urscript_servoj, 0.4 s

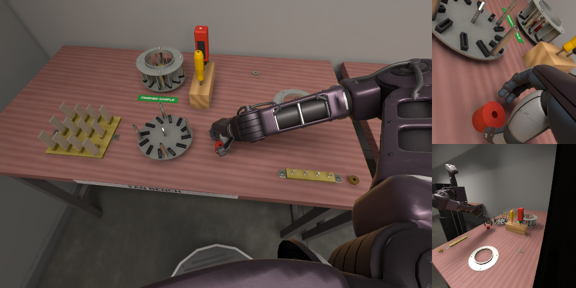R joints 87 50 -118 122 31 -51 78, 452 -113 42, 0 0 -100, 93 35 0, 43, tips 13 13 104, 20 69 105, 5 69 105, -9 34 55, -18 33 50. Torso joints 670. Base. Head -14 56. Camera 119 -19 558, 54 -13 -83, -23 -97 0
servoj([1.5113, 0.8673, -2.0539, 2.1379, 0.5336, -0.8964, 1.3659])
rq_move(118)
set_thumb([0.013, 0.013, 0.104])
set_index([0.020, 0.069, 0.105])
set_middle([0.005, 0.069, 0.105])
set_ring([-0.009, 0.034, 0.055])
set_little([-0.018, 0.033, 0.050])
set_torso([0.670])
set_base([0.000, 0.000, 0.0000])
set_head([-0.2361, 0.9860])

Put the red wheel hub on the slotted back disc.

servoj([1.4508, 0.8552, -2.0496, 2.1011, 0.4752, -0.8796, 1.3845])
rq_move(188)
set_thumb([0.013, 0.019, 0.105])
set_index([0.020, 0.054, 0.105])
set_middle([0.005, 0.055, 0.105])
set_ring([-0.008, 0.034, 0.056])
set_little([-0.018, 0.033, 0.051])
